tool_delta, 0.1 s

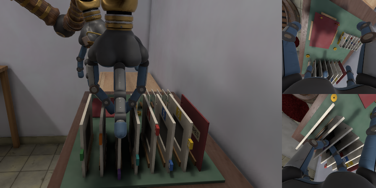R -45 199 453, 0 100 0, 99 0 13, 8, tips 0 -14 179, 146 0 158, 0 14 179, -146 0 158. L -112 180 726, 26 97 4, 29 -11 95, 195, tips 0 118 175, 118 0 174, 0 -118 174, -118 0 174. Base. Camera 1217, 2 34 94, 100 -5 0

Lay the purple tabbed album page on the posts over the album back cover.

R500500500500500500492t500506500i500500500m500495500r500500500 L500500500t500500500i501500500m500500500r500500500 B500500500
